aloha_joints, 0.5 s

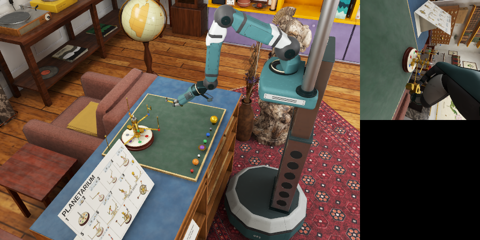R joints -19 55 122 -56 -64, 579 153 176, 69 -33 -64, 43 90 -1, 11, tips 16 29 124, 16 66 125, 7 44 63. Torso joints 863. Base. Camera 32 1404 1241, 29 -69 -66, -93 -36 -4
[-0.331, 0.962, 2.128, -0.979, -1.114, 0.12, 0.016, 0.029, 0.124, 0.016, 0.066, 0.125, 0.007, 0.044, 0.063, 0.863, 0.000, 0.000, 0.000]

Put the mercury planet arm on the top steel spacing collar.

[-0.413, 0.870, 1.882, -0.625, -1.089, 0.00, 0.016, 0.047, 0.118, 0.018, 0.048, 0.119, 0.007, 0.044, 0.064, 0.863, 0.000, 0.000, 0.000]
